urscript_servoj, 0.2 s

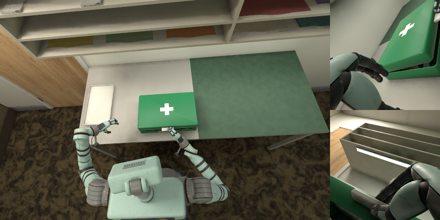R joints 1 32 -24 122 10 19 9, 431 -101 107, 73 63 -25, 23 12 97, 5, tips 12 25 104, 15 42 105, 3 44 105. L joints 29 39 19 128 114 -117 32, 445 246 182, 13 -24 -96, -69 68 -26, 59, tips 13 -3 104, 18 -76 106, 3 -75 105. Torso joints 184. Base. Camera 100 -140 1209, 40 5 -92, -4 -100 -7
servoj([0.0088, 0.5671, -0.4200, 2.1371, 0.1689, 0.3308, 0.1557]) # right
rq_move(238) # right
set_thumb([0.012, 0.025, 0.104]) # right
set_index([0.015, 0.042, 0.105]) # right
set_middle([0.003, 0.044, 0.105]) # right
servoj([0.5011, 0.6778, 0.3377, 2.2419, 1.9845, -2.0358, 0.5663]) # left
rq_move(67) # left
set_thumb([0.013, -0.003, 0.104]) # left
set_index([0.018, -0.076, 0.106]) # left
set_middle([0.003, -0.075, 0.105]) # left
set_torso([0.184])
set_base([0.000, 0.000, 0.0000])

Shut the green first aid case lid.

servoj([0.0011, 0.5701, -0.4248, 2.1229, 0.1550, 0.3570, 0.1441]) # right
rq_move(255) # right
set_thumb([0.014, 0.044, 0.097]) # right
set_index([0.017, 0.029, 0.099]) # right
set_middle([0.004, 0.039, 0.103]) # right
servoj([0.5009, 0.6785, 0.3373, 2.2443, 1.9845, -2.0356, 0.5682]) # left
rq_move(65) # left
set_middle([0.003, -0.076, 0.105]) # left
